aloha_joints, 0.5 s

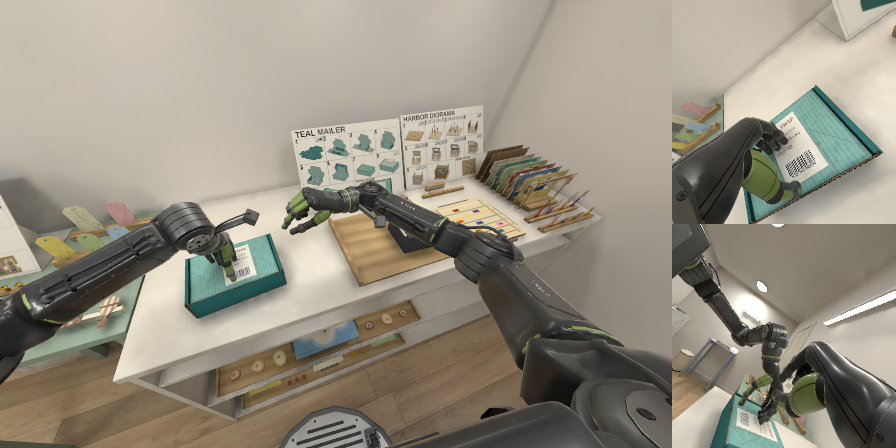R joints 62 29 -65 68 -20 68 88, 494 3 1038, -18 84 -52, -9 51 85, 4, tips 15 33 124, 16 61 126, 6 43 74, -10 40 66, -22 39 60. L joints 67 42 -70 109 50 -92 73, 495 167 931, -18 -4 -98, -96 -22 18, 57, tips 15 -11 125, 22 -85 125, 4 -82 125, -13 -82 122, -28 -84 110. Torso joints 430. Base. Camera 105 -18 1404, 71 -16 -69, -22 -98 0
[1.174, 0.727, -1.217, 1.899, 0.864, -1.608, 1.273, 0.59, 0.015, -0.011, 0.125, 0.022, -0.085, 0.125, 0.004, -0.082, 0.125, -0.013, -0.082, 0.122, -0.028, -0.084, 0.110, 1.084, 0.506, -1.142, 1.182, -0.346, 1.192, 1.539, 0.04, 0.015, 0.033, 0.124, 0.016, 0.061, 0.126, 0.006, 0.043, 0.074, -0.010, 0.040, 0.066, -0.022, 0.039, 0.060, 0.430, 0.000, 0.000, 0.000]

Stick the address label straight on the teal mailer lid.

[1.156, 0.675, -1.223, 2.020, 0.854, -1.718, 1.398, 0.58, 0.015, -0.011, 0.125, 0.021, -0.082, 0.125, 0.004, -0.081, 0.125, -0.013, -0.083, 0.122, -0.028, -0.084, 0.110, 1.080, 0.510, -1.141, 1.191, -0.346, 1.179, 1.539, 0.05, 0.015, 0.033, 0.124, 0.016, 0.061, 0.126, 0.006, 0.044, 0.074, -0.010, 0.040, 0.066, -0.021, 0.039, 0.060, 0.430, 0.000, 0.000, 0.000]
